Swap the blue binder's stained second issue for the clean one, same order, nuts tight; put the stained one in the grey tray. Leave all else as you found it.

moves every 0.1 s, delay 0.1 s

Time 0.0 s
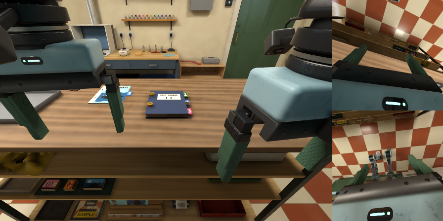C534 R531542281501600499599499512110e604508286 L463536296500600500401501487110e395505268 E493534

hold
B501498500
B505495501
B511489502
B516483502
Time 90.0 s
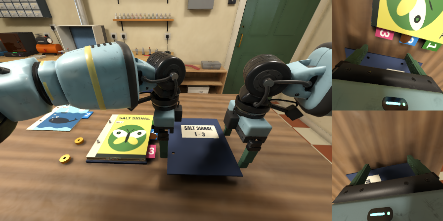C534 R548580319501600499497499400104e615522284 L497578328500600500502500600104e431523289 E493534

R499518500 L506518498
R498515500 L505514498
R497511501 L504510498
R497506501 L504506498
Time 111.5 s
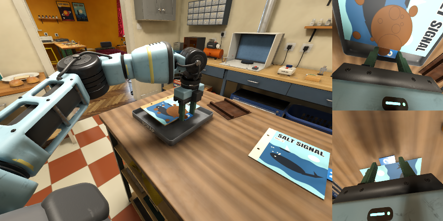C532 R613582306501600500425500434060e597528231 L518576366500600500575499566049e445527342 E540532

L501517501
L501517501
L501514501
L501509501
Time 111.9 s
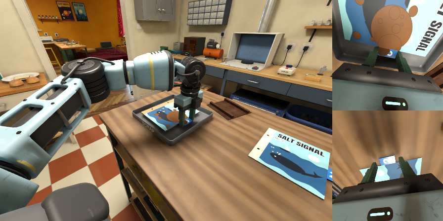C532 R613582306501600500425500434060e597528231 L518583367500600500575499566049e445530342 E540532

L500505500
hold
L500501500
hold
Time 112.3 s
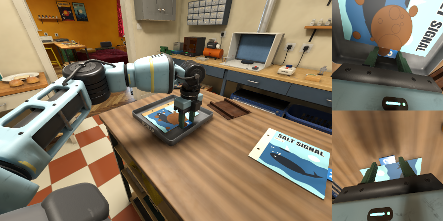C532 R613582306501600500425500434060e597528231 L518585367500600500575499566049e445531342 E540532

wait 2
R500503501 L500500500500499500510
R499506503500500501500 L500499500500499500508
R498510504499500501500 L500496500
R498511504 L500492500
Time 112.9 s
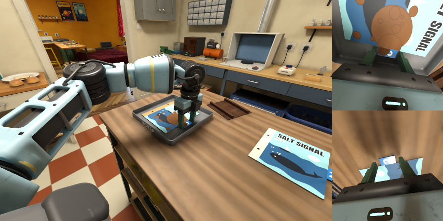C532 R613583307500600500425500434060e596529232 L518585367500600500574500567057e445531342 E540532

R499511502 L500485500
R500509500 L500479500
R501507500 L500476500
R501504500 L500477500
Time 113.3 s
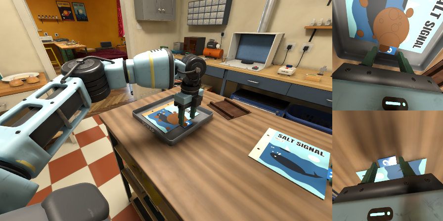C532 R613588308500600499425499434060e596532234 L518578367501600500574499567057e446528342 E540532

R500502500 L500483500
L500489500
L500495501
hold
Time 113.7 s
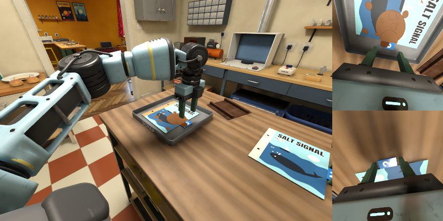C532 R613589308500600499425499434060e596532234 L518571367501600500574499567057e446525341 E540532

L500500500
R500500500500500500460
R500500500500500500460
R500500500500500500460
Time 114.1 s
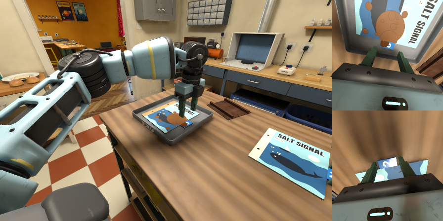C532 R613589308500600499425499434052e596532234 L518571367500600500574499567057e446525341 E540532

R500500500500500500490
R500500500500500500490
R500497500500500500490
R500494500
R500491500
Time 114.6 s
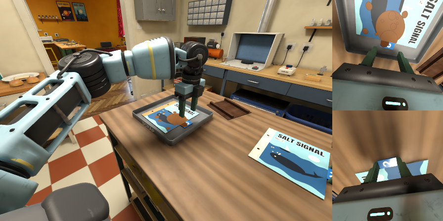C532 R613588308500600499425499434049e596532233 L518571367500600500574500567057e446525341 E540532

R499488500
R499486500
R500484500
R500481500e496489502
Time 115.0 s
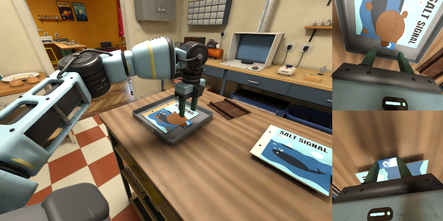C532 R613583308500600499425499434049e595529234 L518571367500600500574500567057e446525341 E540532

R499479500e495487503
R499481500
R500487500
R501492500
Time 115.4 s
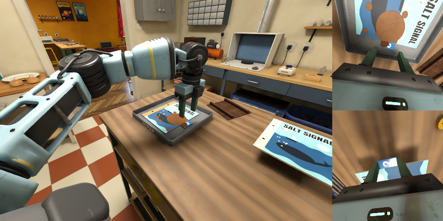C532 R613575308500600499425499434049e593525234 L518571367500600500574500567057e446525341 E540532

hold
hold
hold
B500499500
B499497500
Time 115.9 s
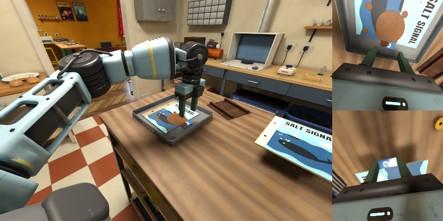C532 R613574308500600499425499434049e593525234 L518571367500600500574500567057e446525341 E540532

B499494500
B499491500
B498488501
B497485501
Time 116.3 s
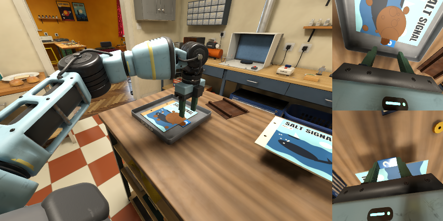C532 R613574308500600499425499434049e592525235 L518571367500600500574500567057e446525342 E540532

B497482501
B497479500
B496477501
B495474501
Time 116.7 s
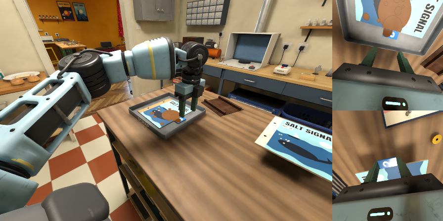C532 R613574308500600499425499434049e592525235 L518571367500600500574500567057e445525342 E540532

B495472501
B495470501
B495468501
B494466501
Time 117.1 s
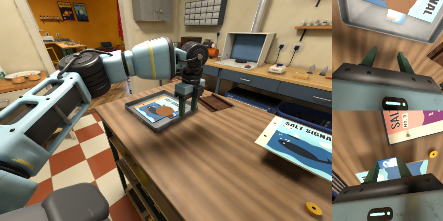C532 R613574308500600499425499434049e592525236 L518571367500600500574500567057e445525342 E540532

B494464501
B494463502
B494462502
B493462502
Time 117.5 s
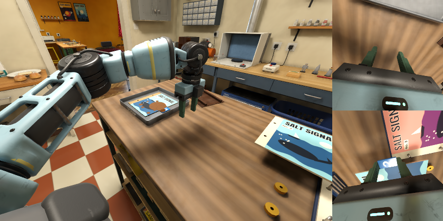C532 R613574308500600499425499434049e592525236 L518571367500600500574500567057e445525343 E540532

B493461501
R499499500 B493461501
B493460501
B493461502
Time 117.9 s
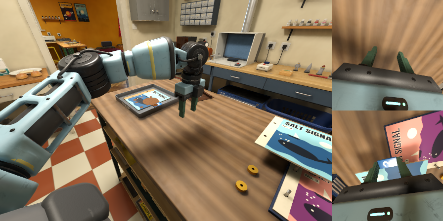C532 R613574308500600499425499434049e593525235 L518571367500600500574500567057e446525341 E540532

B494461502
B494461501
B494462501
B494464501
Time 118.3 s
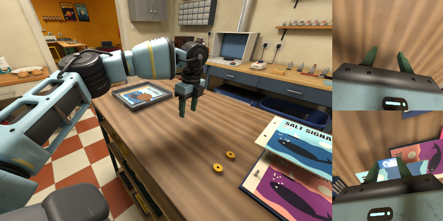C532 R613574308500600499425499434049e591525236 L518571367500600500574500567057e445525343 E540532

B494465502
B494466502
B494468501
B495470501
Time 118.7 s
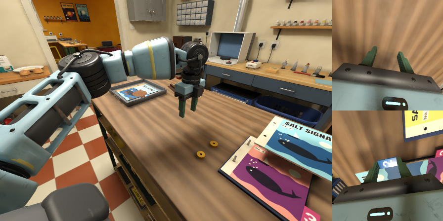C532 R613574308500600499425499434049e593525235 L518571367500600500574500567057e446525341 E540532

B495472501
B496475501
B496478501
B497480501
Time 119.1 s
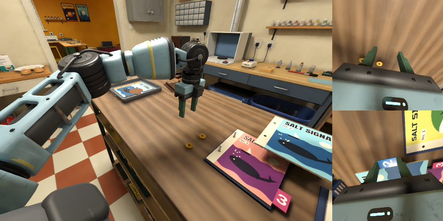C532 R613574308500600499425499434049e592525236 L518571367500600500574500567057e445526342 E540532

B497482500
B497485500
B498488500
B499492501
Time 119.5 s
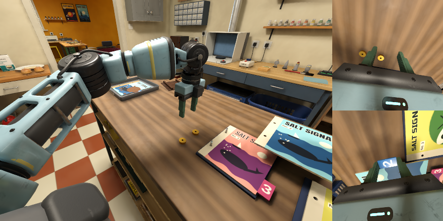C532 R613574308500600499425499434049e592525235 L518571367500600500574500567057e446525342 E540532

B499495501
hold
hold
hold
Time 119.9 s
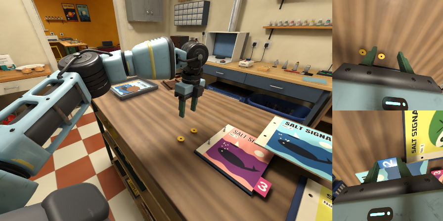C532 R613574308500600499425499434049e593525235 L518571367500600500574499567057e446526341 E540532

hold
hold
hold
E487502
E460507
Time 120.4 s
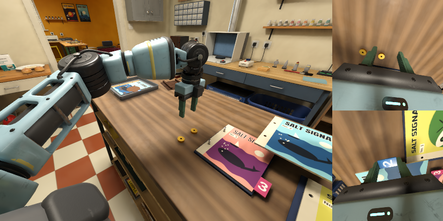C532 R613574308500600499425499434049e593525235 L518571367500600500574500567057e446525341 E540532

E426513
E395519
E374522
E368523
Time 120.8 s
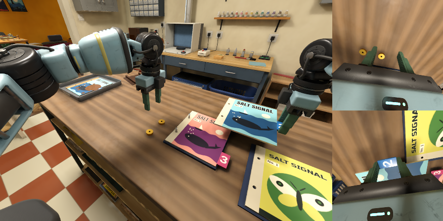C535 R583573341500600499449499414049e587524265 L475570368500600500549500587057e414525320 E522535

E378521
E403517
E440511
hold
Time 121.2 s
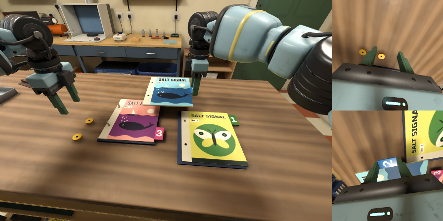C540 R517571371501600499500499400049e559522308 L410569339500600500499500600057e382523267 E491541

hold
hold
hold
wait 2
R500496499 L504498501
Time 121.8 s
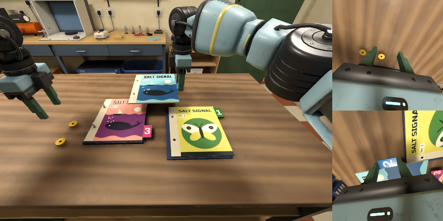C541 R512571372501600499503499400049e556522310 L406568336500600500495500600057e381523263 E489541

R498492498 L510495503
R492488492 L519490505
R484488484 L526487507500501500540
R475492474 L529485508500501500540
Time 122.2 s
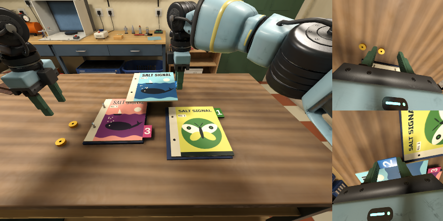C541 R509568369501600499503499400049e556520309 L412566337500600500495500600057e383522265 E489541

R469497467 L527486508500500500540
R465499463 L521489506500500500528
R465500462 L513494504
R466501464 L506497502
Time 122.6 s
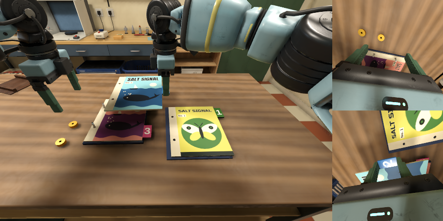C541 R494566353501600500503499400049e555516308 L423560340500600500496500600103e392519271 E489541

R469501468
R478503477
R487505487
R495505495
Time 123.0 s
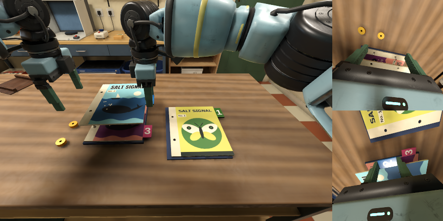C541 R485567343501600500503500400049e552515307 L423560340500600500496500600103e392518271 E489541

R499504498
R500502500
hold
hold
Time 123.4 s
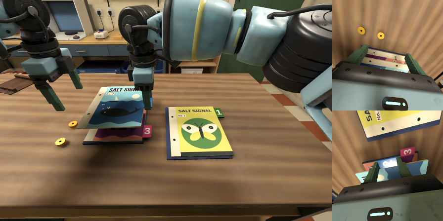C541 R484569342501600499503499400049e551516308 L423560340500600500496500600103e392518271 E489541

hold
R500503500
R499508500500501501500
R498512499
R499514499499501501500e500504502
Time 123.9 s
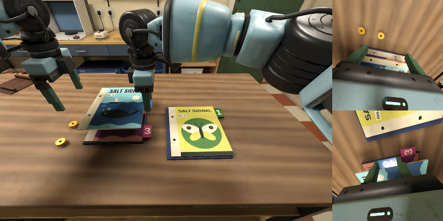C541 R483572342500600499503499400049e552518308 L423560340500600500496500600103e392518271 E489541

R499513499
R499510500
R500507500
R500506500
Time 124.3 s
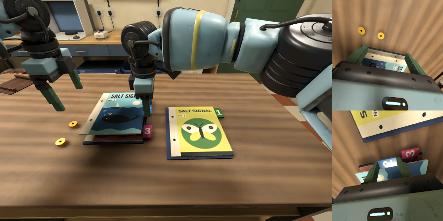C541 R483577342500600498502498400049e552519309 L423560340500600500496500600103e392518271 E489541

R500506500
R500507500
R500509500
R500509500
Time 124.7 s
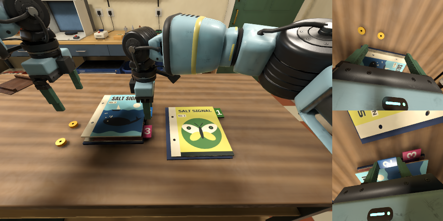C541 R483580342500600498502498400049e552520309 L423560340500600500496500600103e392518271 E489541

R500507500
R500505500
hold
hold
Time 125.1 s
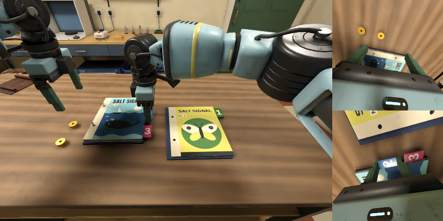C541 R483583342500600499502499400049e552522310 L423560340500600500496500600103e392518271 E489541

hold
R500500500500500500510
hold
hold
hold
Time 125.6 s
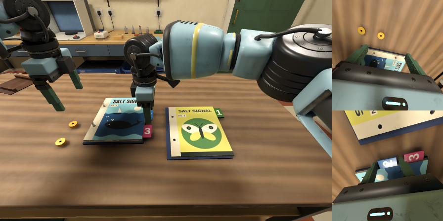C541 R483583342500600499502499400059e552522310 L423560340500600500496500600103e392518271 E489541

R500498500
R500494500
R501488500
R505483500
R515482501
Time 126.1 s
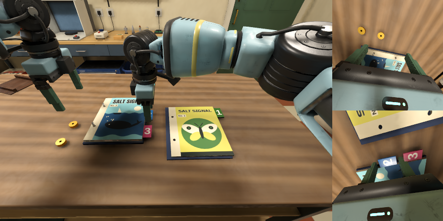C541 R483580342500600499502499400059e552521309 L423560340500600500496500600103e392518271 E489541

R528487502
R540493504
R549497505e545495497
R553499505501500500500e547496495
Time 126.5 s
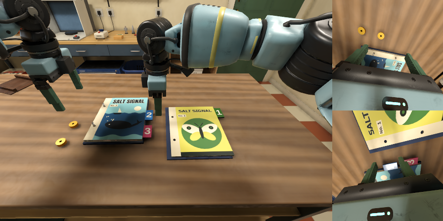C541 R494574343500600499502499400059e563518309 L423560340500600500496500600103e392518271 E489541

R554500505e548498492
R553500504
R554500505
R553500505500500499500
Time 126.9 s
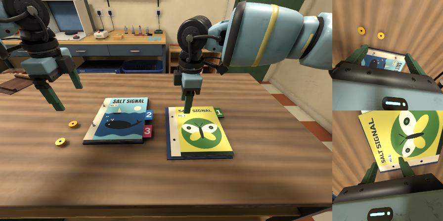C541 R517574345499600500502500400059e584517306 L423560340500600500496500600103e392518271 E489541

R553500504
R548502504
R539506504e525504488
R526509502
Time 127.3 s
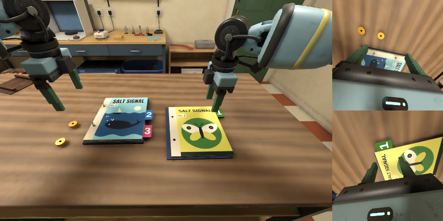C541 R540574346500600500502500400059e601520299 L423560340500600500496500600103e392518271 E489541

R513508501
R504507501
hold
R500501500
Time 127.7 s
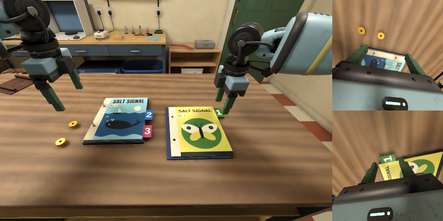C541 R547578347500600500502500400059e605521297 L423560340500600500496500600103e392518271 E489541

hold
hold
R500503500
R499506500
R499509500
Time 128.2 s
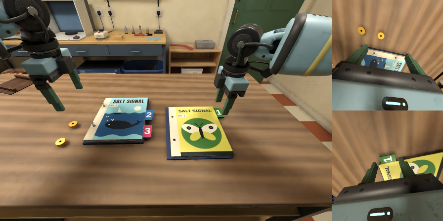C541 R547579347500600500502500400059e605522297 L423560340500600500496500600103e392518271 E489541

R499511500
R500511500
R501509500
R500507500
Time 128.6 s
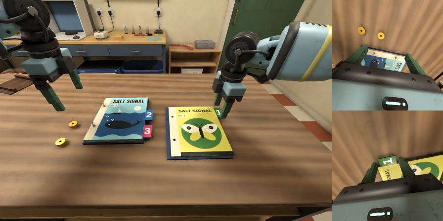C541 R547583347500600500502500400059e605523298 L423560340500600500496500600103e392518271 E489541

R500505500
hold
hold
R500500500500500500460
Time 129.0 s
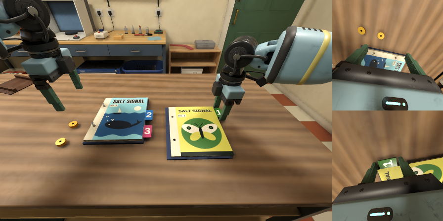C541 R547585347500600500502500400059e606524298 L423560340500600500496500600103e392518271 E489541

R500500500500500500460
R500500500500500500460
R500500500500500500490
R500500500500500500490
